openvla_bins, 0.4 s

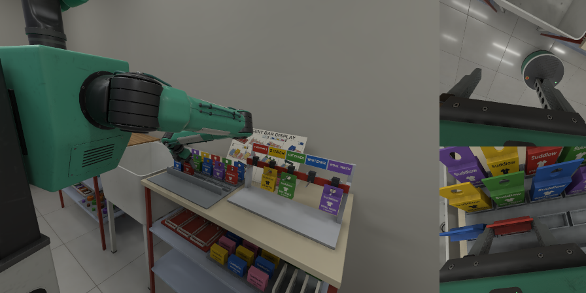R -174 99 1094, 29 67 68, 81 21 -55, 70. L -757 -229 1020, -5 96 27, 92 15 -35, 110. Base. Camera 481, 6 -96 -28

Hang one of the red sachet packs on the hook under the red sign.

128 128 128 129 128 129 145 128 128 128 128 128 128 255 128 128 128
